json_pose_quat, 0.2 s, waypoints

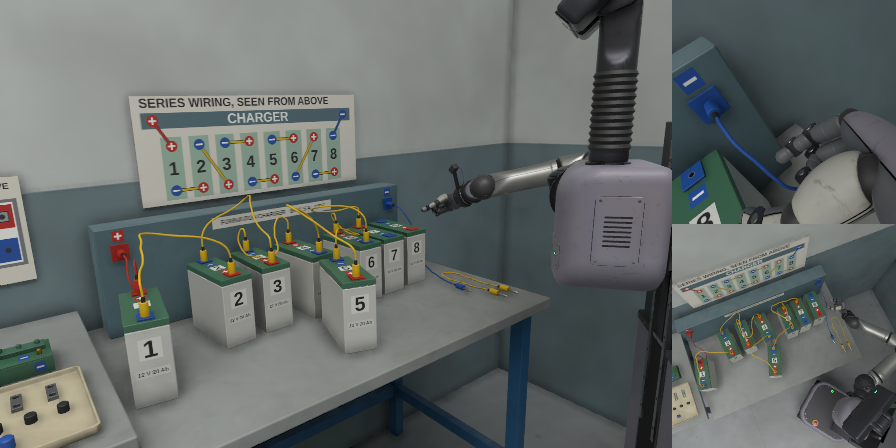R 432 -521 210, 91 16 -39, 6 -97 -25, 28, tips 12 12 105, 13 67 105, 5 36 62, -8 34 55. Base. Camera 244 927 503, 31 -92 -22, -95 -31 -4
{"arm": {"position": [0.432, -0.521, 0.210], "rotation": [0.124, -0.833, 0.042, -0.538], "gripper": 0.028, "thumb": [0.012, 0.012, 0.105], "index": [0.013, 0.067, 0.105], "middle": [0.005, 0.036, 0.062], "ring": [-0.008, 0.034, 0.055]}, "base": [0.000, 0.000, 0.000]}

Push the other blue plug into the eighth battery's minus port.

{"arm": {"position": [0.410, -0.503, 0.196], "rotation": [0.152, -0.837, -0.118, -0.513], "index": [0.012, 0.066, 0.106]}}
